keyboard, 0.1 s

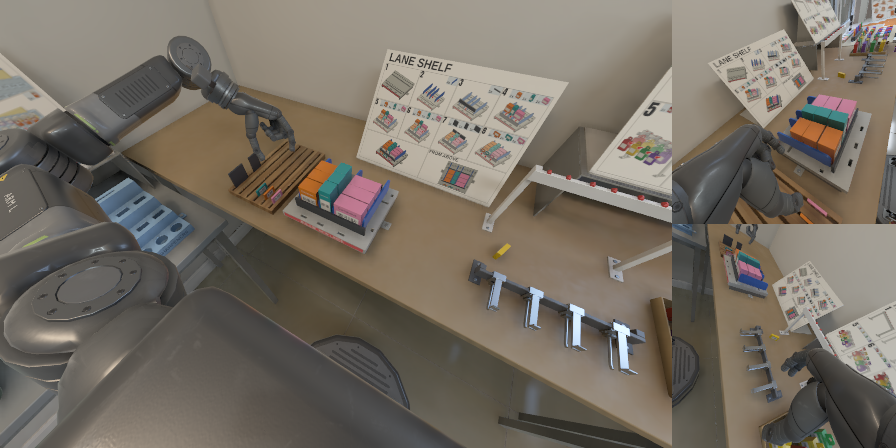R 485 288 -31, 0 100 1, -27 -1 96, 79, tips 15 0 124, 24 94 126, 6 94 125, -10 40 66, -21 39 60. L -157 345 466, 16 93 -33, -91 1 -42, 41, tips 15 -8 124, 15 -85 125, 6 -43 74, -10 -41 66, -22 -39 60. Base. Head 29 52. Camera 498, -2 82 57, 100 3 0

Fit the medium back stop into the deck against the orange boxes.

L> a26 f1 w5 q6
